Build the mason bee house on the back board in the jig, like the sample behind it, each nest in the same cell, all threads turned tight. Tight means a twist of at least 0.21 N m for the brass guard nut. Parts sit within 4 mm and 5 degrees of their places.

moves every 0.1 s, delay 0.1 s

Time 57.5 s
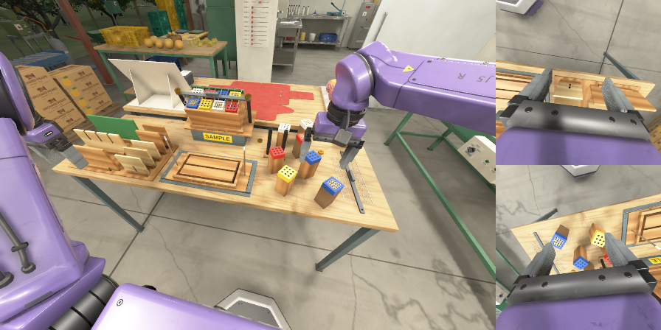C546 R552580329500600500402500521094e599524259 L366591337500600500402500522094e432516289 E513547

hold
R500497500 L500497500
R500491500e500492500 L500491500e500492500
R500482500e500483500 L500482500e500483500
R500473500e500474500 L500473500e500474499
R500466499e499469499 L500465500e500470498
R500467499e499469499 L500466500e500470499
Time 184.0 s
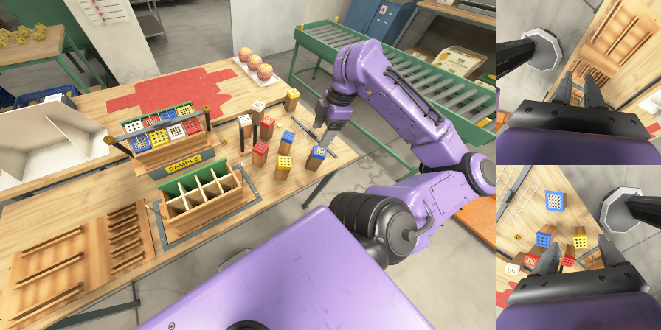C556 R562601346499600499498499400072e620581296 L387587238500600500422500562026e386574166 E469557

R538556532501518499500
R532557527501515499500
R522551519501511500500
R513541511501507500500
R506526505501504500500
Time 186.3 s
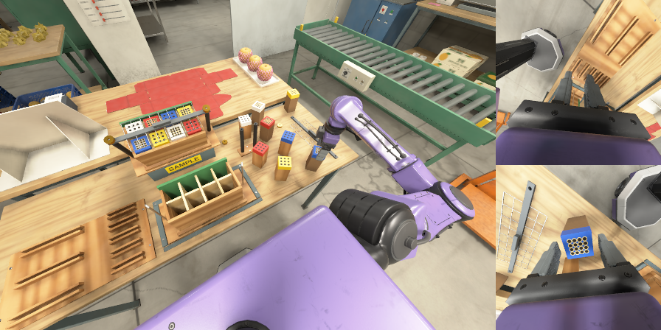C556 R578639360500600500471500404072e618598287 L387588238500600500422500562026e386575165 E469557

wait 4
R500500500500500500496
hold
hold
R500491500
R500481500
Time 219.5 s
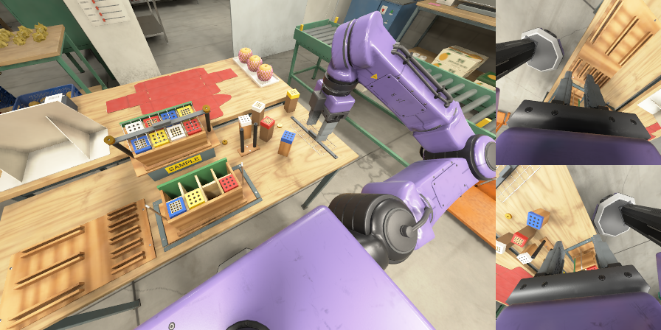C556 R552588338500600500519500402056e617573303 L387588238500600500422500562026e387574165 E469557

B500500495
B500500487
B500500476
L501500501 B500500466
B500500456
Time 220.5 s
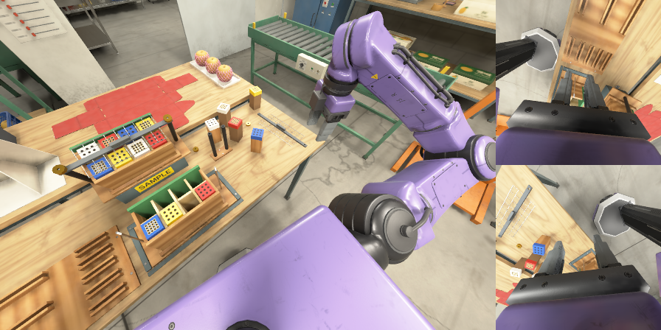C556 R552588338500600500519500402056e617573303 L387588239500600500422500563026e387574166 E469557

R501500500 B500500416
B500500413
R501500499 B500500411
B500500410
B500500410
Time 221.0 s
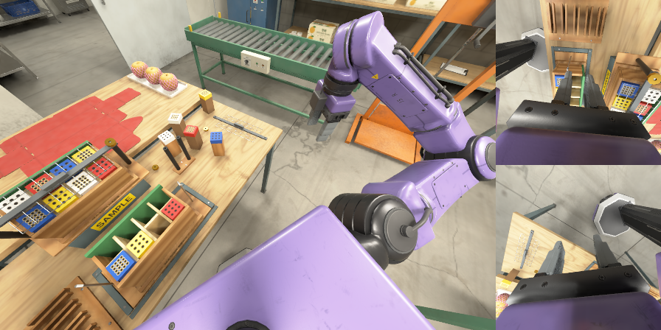C556 R552588338500600500519500402056e614573306 L387588239500600500422500563026e388574162 E469557

B500500412
B500500416
B500500420
B500500424
B500500430
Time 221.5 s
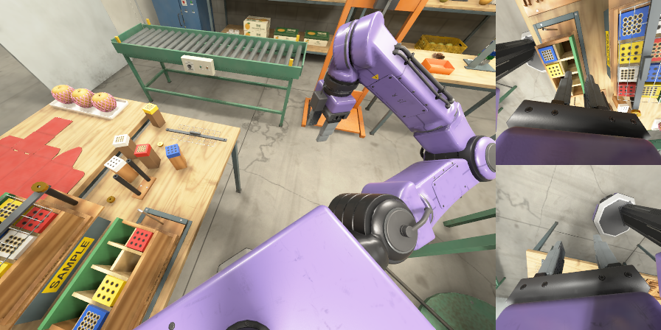C556 R552588338500600500519500402056e615573306 L387588239500600500422500563026e388574162 E469557

B500500438
R499500500 B500500447
B500500455
L500500499 B500500464
B500500474
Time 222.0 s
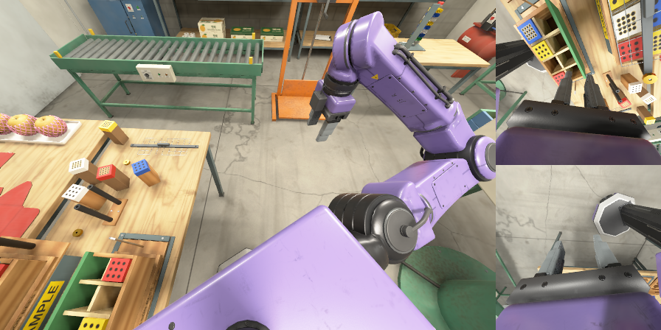C556 R552588338500600500519500402056e616573304 L387588239500600500422500563026e387574164 E469557

R499500500 B500500484
L499500498500499500500 B502500494
B510500499
R499500501 L499500499 B523500501
B539500501
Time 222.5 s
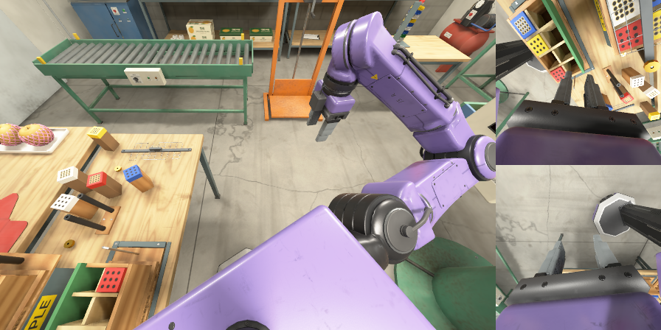C556 R551587338499600501520501402056e616573305 L387588239500600501422499562026e386575167 E469557

B552500501
B561500501
B565500501
B565500501
B560500501
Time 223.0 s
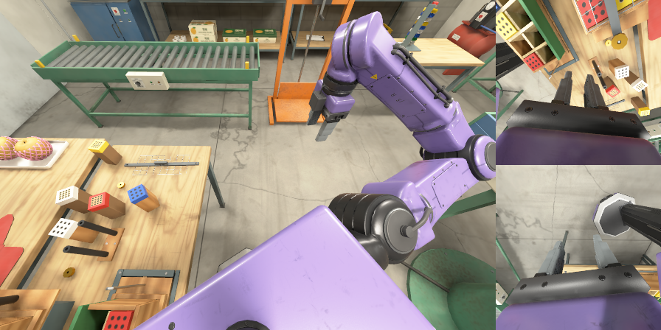C556 R552588338500600500519500402056e619573300 L387588238500600500422500562026e389574162 E469557

B551500500
B540500500
B525500500
B511500501
R502498496 B501500505
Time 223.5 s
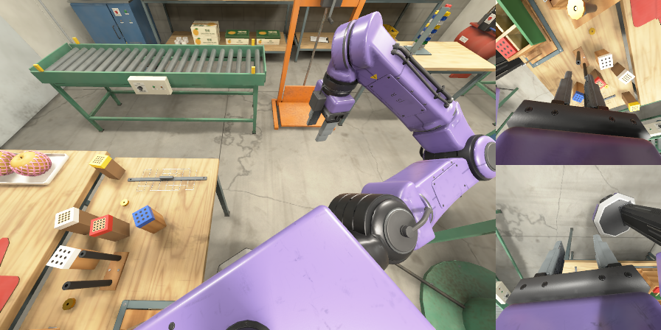C556 R552588338500600500519500402056e618573301 L387588238500600500422500562026e388574163 E469557

B499500512
B499500522
B500500531
R497501502 L498501502 B500500540
L499500499 B500500547
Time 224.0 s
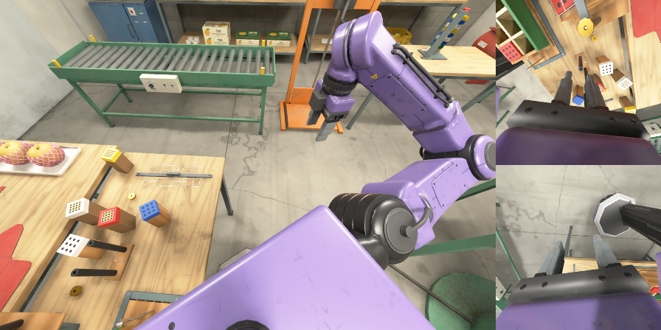C556 R551588338500600500520500402056e618573302 L387588238500600500422500562026e386574167 E469557

B500500554
R500499499 B500500561
L500500499 B500500567
B500500573
R499500501 B500500578
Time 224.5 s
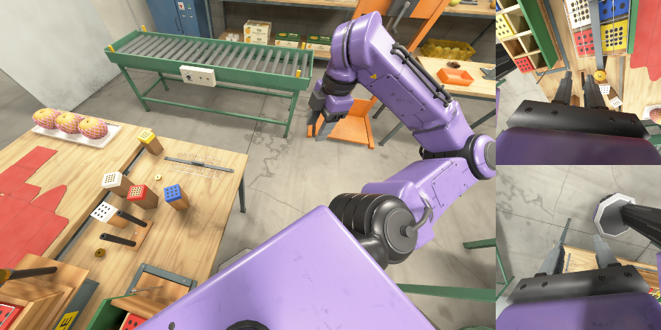C556 R551588338500600500520500402056e619573301 L387588238500600500422500562026e385574168 E469557

L500500499 B500500583
B500500586
B500500588
B500500590
B500500592
